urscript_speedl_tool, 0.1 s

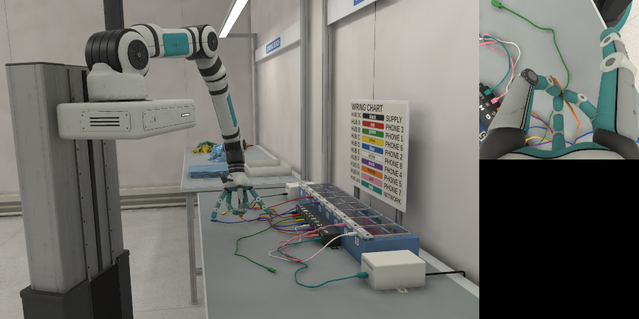R -10 421 1389, 5 93 -37, -14 37 92, 8, tips 0 -10 130, 94 -31 143, 9 10 132, -9 10 132, -97 -32 142. Base. Camera 1366, 0 16 99, 100 3 0

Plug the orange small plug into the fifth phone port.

speedl(in_tool([0.002, 0.008, -0.001, 0.00, 0.00, 0.00]), a=5)
rq_move(247)
set_thumb([0.000, 0.000, 0.000])
set_index([0.000, 0.000, 0.000])
set_middle([0.000, 0.000, 0.000])
set_ring([0.000, 0.000, 0.000])
set_little([0.000, 0.000, 0.000])
set_base([-0.004, 0.008, 0.00])
